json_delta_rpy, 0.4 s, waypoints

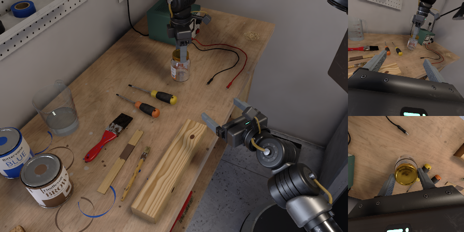R 388 -564 151, 0 0 -100, 10 100 0, 60. L 378 -240 181, 22 -96 -18, -97 -23 0, 99. Camera 662 265 788, -19 -64 -74, -95 30 -2

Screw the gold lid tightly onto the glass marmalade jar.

{"right": {"position": {"x": 0.0, "y": -5.4, "z": -32.6}, "rotation": {"roll": 0.0, "pitch": -0.1, "yaw": -1.3}, "grip": 0.45}, "left": {"position": {"x": 0.0, "y": 0.6, "z": 0.0}, "rotation": {"roll": -0.1, "pitch": -0.1, "yaw": 0.1}}}
